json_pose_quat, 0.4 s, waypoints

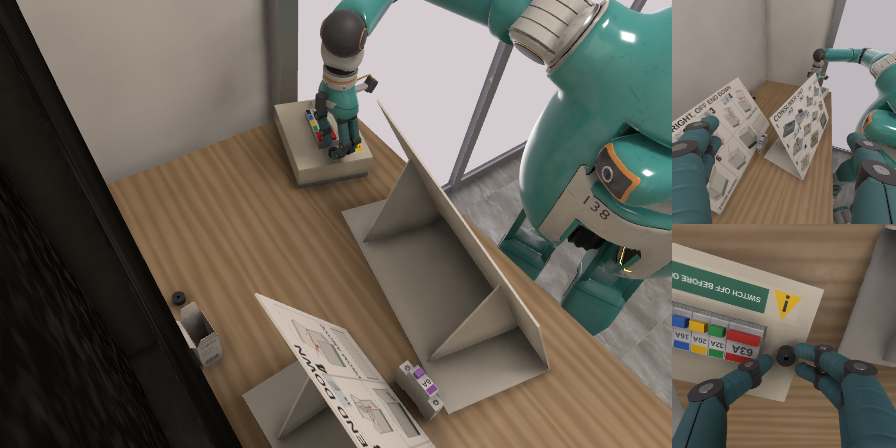R 200 -510 90, 1 0 -100, 34 94 1, 22, tips 0 -20 145, 12 19 146, -12 19 146. L 452 117 413, -9 -91 -40, -100 10 0, 126, tips 0 75 145, 12 -74 147, -12 -74 147. Base. Camera 818 -150 739, -55 -30 -78, -55 83 7
{"right": {"position": [0.200, -0.510, 0.090], "rotation": [0.005, 0.175, 0.985, 0.002], "gripper": 0.022, "thumb": [0.000, -0.020, 0.145], "index": [0.012, 0.019, 0.146], "middle": [-0.012, 0.019, 0.146]}, "left": {"position": [0.452, 0.117, 0.413], "rotation": [0.408, 0.561, -0.619, 0.368], "gripper": 0.126, "thumb": [0.000, 0.075, 0.145], "index": [0.012, -0.074, 0.147], "middle": [-0.012, -0.074, 0.147]}, "base": [0.000, 0.000, 0.000]}

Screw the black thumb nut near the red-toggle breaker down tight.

{"right": {"position": [0.202, -0.511, 0.090], "rotation": [0.006, -0.291, 0.957, 0.001]}, "left": {"rotation": [0.409, 0.562, -0.619, 0.368]}}
